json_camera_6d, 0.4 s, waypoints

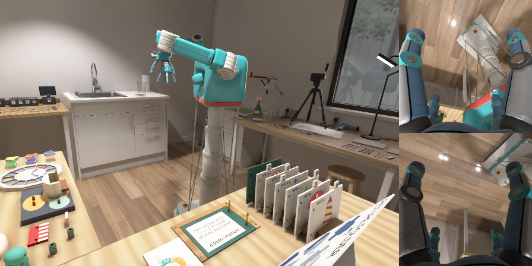R -270 -419 1795, -5 96 29, 22 29 -93, 126, tips 0 -73 123, 72 0 123, 0 72 123, -72 0 123. L -234 -380 1393, -4 96 29, -22 -29 93, 126, tips 0 73 123, 73 0 123, 0 -73 123, -73 0 123. Base. Camera 477, 5 -96 -29
{"right": {"position": [-0.270, -0.419, 1.795], "rotation": [0.975, -0.018, 0.222, 0.218, 0.289, -0.932], "gripper": 0.126, "thumb": [0.000, -0.073, 0.123], "index": [0.072, 0.000, 0.123], "middle": [0.000, 0.072, 0.123], "ring": [-0.072, 0.000, 0.123]}, "left": {"position": [-0.234, -0.380, 1.393], "rotation": [-0.975, 0.021, -0.221, -0.217, -0.290, 0.932], "gripper": 0.126, "thumb": [0.000, 0.073, 0.123], "index": [0.073, 0.000, 0.123], "middle": [0.000, -0.073, 0.123], "ring": [-0.073, 0.000, 0.123]}, "base": [0.000, 0.000, 0.000]}

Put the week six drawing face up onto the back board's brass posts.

{"right": {"position": [-0.267, -0.420, 1.794], "rotation": [0.975, -0.016, 0.223, 0.218, 0.291, -0.932], "gripper": 0.126, "thumb": [0.000, -0.073, 0.123], "index": [0.072, 0.000, 0.123], "middle": [0.000, 0.072, 0.123], "ring": [-0.072, 0.000, 0.123]}, "left": {"position": [-0.231, -0.381, 1.392], "rotation": [-0.975, 0.017, -0.222, -0.217, -0.291, 0.932], "gripper": 0.126, "thumb": [0.000, 0.073, 0.123], "index": [0.073, 0.000, 0.123], "middle": [0.000, -0.073, 0.123], "ring": [-0.073, 0.000, 0.123]}, "base": [0.014, -0.001, 0.016]}
